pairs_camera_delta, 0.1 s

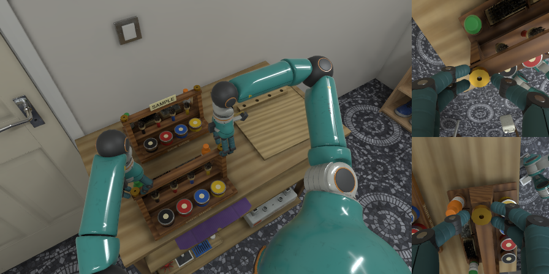R 52 30 915, 1 61 79, 45 71 -55, 29, tips 0 -23 146, 12 22 146, -12 22 147. L -211 162 816, 2 61 79, 100 -4 1, 28, tips 0 23 145, 12 -22 147, -12 -22 146. Base. Camera 924, -1 -61 -79

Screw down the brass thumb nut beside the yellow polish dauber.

R: position x=-1 y=+0 z=+0 rotation rx=-0.3 ry=-18.4 rz=-23.7 grip=+1 index index_x=+0 index_y=+0 index_z=+0 middle middle_x=+0 middle_y=-1 middle_z=+0 | L: position x=+0 y=-1 z=+1 rotation rx=-1.0 ry=-18.1 rz=-23.3 grip=+1 thumb thumb_x=+0 thumb_y=+1 thumb_z=+0 index index_x=+0 index_y=+0 index_z=+0 middle middle_x=+0 middle_y=+0 middle_z=+0 | base forward=+0 left=+0 turn_left=+0.0
